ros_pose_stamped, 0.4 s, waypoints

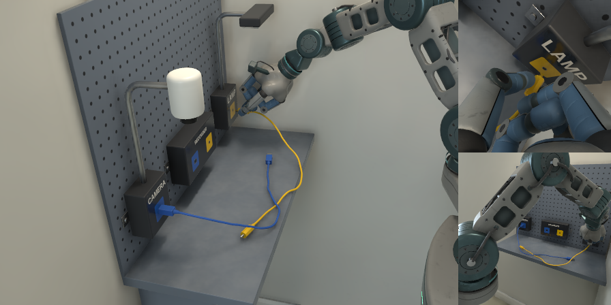R 668 -353 929, 70 6 -71, 7 -100 -1, 10, tips 0 -12 159, -14 0 131, 0 16 160, 23 0 97. Base. Camera 208 717 1464, 38 -78 -50, -91 -40 -7
pose: {position: {x: 0.6681, y: -0.3533, z: 0.9287}, orientation: {x: -0.924, y: -0.033, z: -0.380, w: 0.017}}
gripper: {position: 0.0097}
thumb: {thumb_x: 0.0000, thumb_y: -0.0124, thumb_z: 0.1591}
index: {index_x: -0.0142, index_y: 0.0000, index_z: 0.1308}
middle: {middle_x: 0.0000, middle_y: 0.0163, middle_z: 0.1596}
ring: {ring_x: 0.0229, ring_y: 0.0000, ring_z: 0.0970}
base: {forward: 0.0000, left: 0.0000, turn_left: 0.000}

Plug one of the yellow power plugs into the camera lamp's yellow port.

pose: {position: {x: 0.6758, y: -0.3518, z: 0.9296}, orientation: {x: -0.924, y: -0.037, z: -0.380, w: 0.019}}
gripper: {position: 0.0000}
thumb: {thumb_x: 0.0000, thumb_y: -0.0055, thumb_z: 0.1555}
index: {index_x: -0.0168, index_y: 0.0000, index_z: 0.1285}
middle: {middle_x: 0.0000, middle_y: 0.0058, middle_z: 0.1549}
ring: {ring_x: 0.0233, ring_y: 0.0000, ring_z: 0.0988}
base: {forward: 0.0002, left: 0.0000, turn_left: 0.000}
